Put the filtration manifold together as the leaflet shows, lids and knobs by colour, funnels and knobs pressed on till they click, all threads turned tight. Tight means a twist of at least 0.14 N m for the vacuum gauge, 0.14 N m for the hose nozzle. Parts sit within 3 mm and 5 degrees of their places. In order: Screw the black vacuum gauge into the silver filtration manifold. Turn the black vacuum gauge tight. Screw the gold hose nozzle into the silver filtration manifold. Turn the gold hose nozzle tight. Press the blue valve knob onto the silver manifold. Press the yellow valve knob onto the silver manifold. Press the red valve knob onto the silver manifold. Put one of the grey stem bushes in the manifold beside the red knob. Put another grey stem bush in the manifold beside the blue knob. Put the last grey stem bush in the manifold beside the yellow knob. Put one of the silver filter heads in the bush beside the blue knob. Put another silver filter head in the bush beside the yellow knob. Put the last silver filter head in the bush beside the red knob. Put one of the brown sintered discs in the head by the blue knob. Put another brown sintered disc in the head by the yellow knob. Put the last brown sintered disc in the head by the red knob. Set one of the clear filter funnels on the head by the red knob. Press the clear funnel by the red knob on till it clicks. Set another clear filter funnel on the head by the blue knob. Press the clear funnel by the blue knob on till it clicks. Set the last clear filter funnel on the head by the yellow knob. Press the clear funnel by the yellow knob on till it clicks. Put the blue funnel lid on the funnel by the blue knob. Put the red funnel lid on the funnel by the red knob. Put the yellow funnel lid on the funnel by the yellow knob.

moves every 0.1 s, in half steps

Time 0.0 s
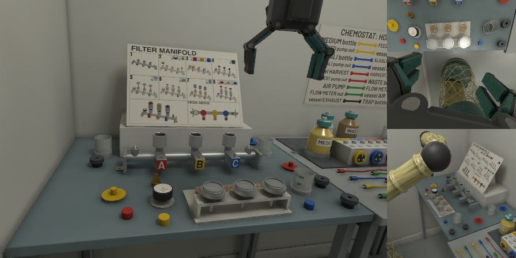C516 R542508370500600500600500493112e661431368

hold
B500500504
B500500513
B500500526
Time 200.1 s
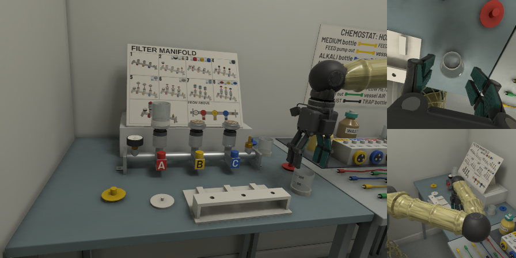C516 R585567410500600500597500523074e704490398

R502530499e503518500
R503540500
R500540500
R499530498
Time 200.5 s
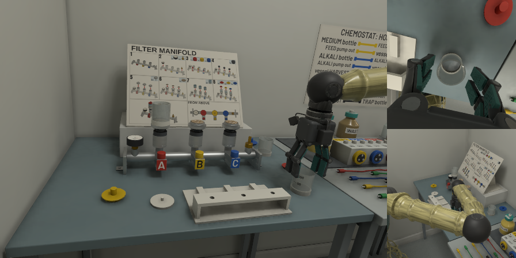C516 R586574410500600500597500523074e703491398

R499520498
R500508500
hold
R499500498
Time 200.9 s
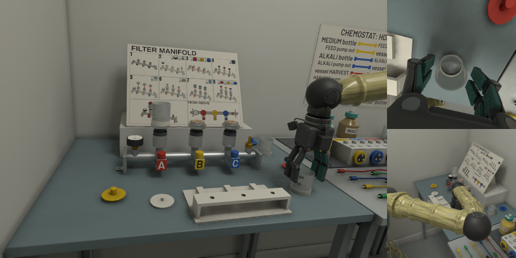C516 R586577410500600500597500523074e702490399

R499500498500500500471
hold
hold
hold
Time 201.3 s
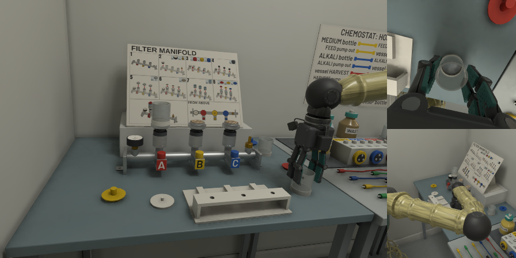C516 R586577410500600500597500523053e702490399

hold
hold
R496484501
R491466505500500500490
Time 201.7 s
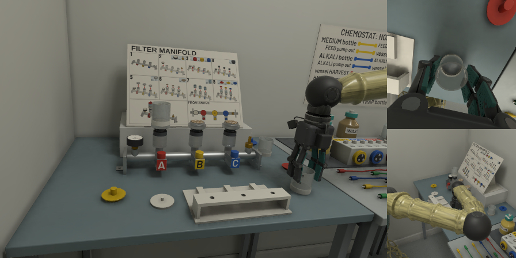C516 R585575410500600500597500523053e702490399

R477446513
R461432521
R445426531
R439426536
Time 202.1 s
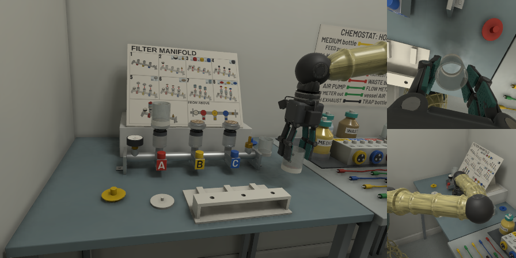C516 R576561416500600500597499523053e694475403

R436426539e434420523
R436426539
R433428538
R433428538
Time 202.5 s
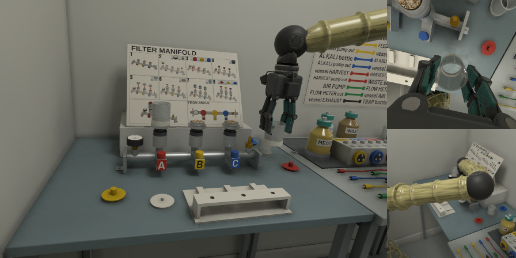C516 R562545424500600500597500523053e679458407

R433430538
R431432542
R428440545
R424452546
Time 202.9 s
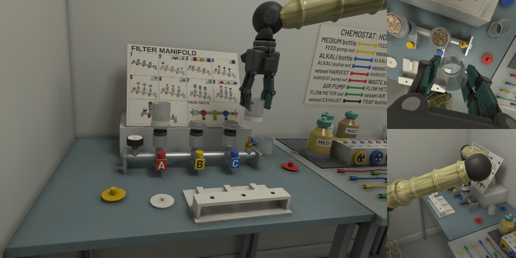C516 R546531434500600500597500523053e663446410

R421474545
R427500543
R456526528
R485538510
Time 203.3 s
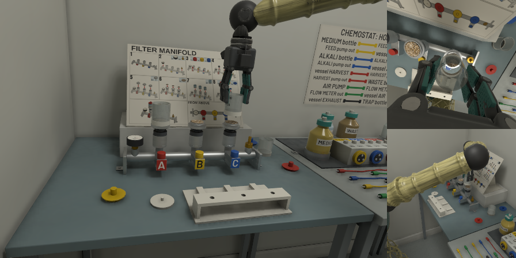C516 R533533442501600500597499523053e647442413

R503528500
hold
R499500498
hold
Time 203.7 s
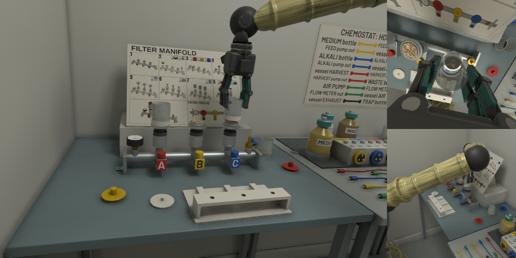C516 R533535442500600500597500523053e646443414

hold
hold
R501504502
R504510505
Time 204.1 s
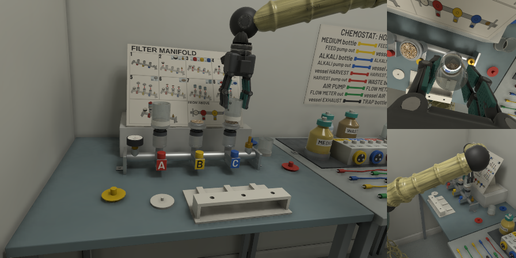C516 R534536442500600500597500523053e646443414

R503510503
R500508500
R499504498
hold
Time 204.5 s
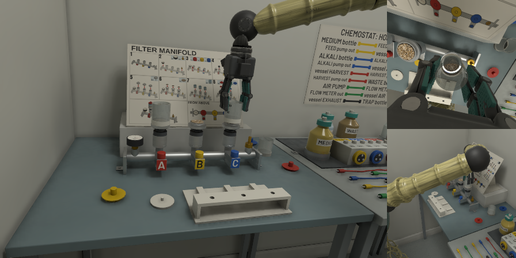C516 R534537442500600500597500523053e646444414

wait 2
R499500498
R499502498
R499506498
R499510498
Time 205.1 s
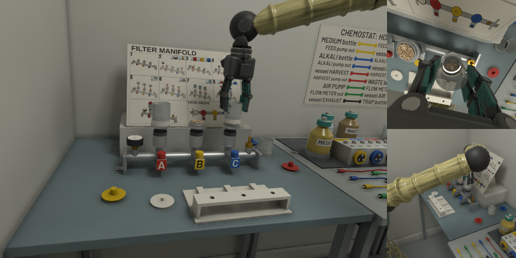C516 R534538442500600500597500523053e646444415

R500510500
R500510500
R499506498
hold
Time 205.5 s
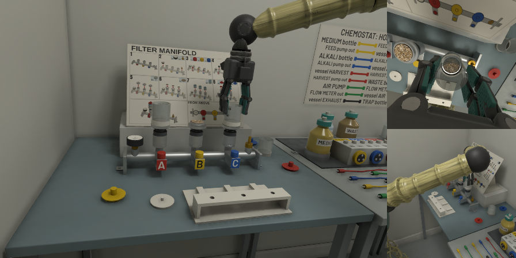C516 R534540442500600500597500523053e646445415

R499498498
hold
R500500500
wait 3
R499500498500500500511
